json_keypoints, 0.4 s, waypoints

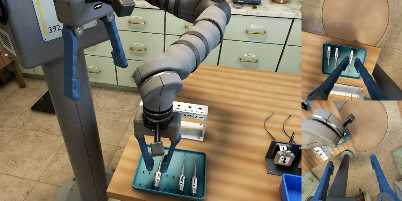R 400 -115 326, 0 0 -100, 19 -98 0, 124. L 495 -41 73, 1 0 -100, -83 -56 -1, 18. Camera 777 -346 590, -56 56 -60, 71 70 -1
{"right": {"points": [399.7, -115.1, 446.4, 385.8, -44.2, 326.6, 413.4, -185.5, 326.3]}, "left": {"points": [494.0, -41.5, 193.4, 478.8, -52.1, 73.3, 510.7, -30.8, 73.5]}}

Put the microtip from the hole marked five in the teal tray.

{"left": {"points": [494.2, -42.6, 247.6, 460.6, -64.3, 127.4, 528.2, -19.2, 127.8]}}
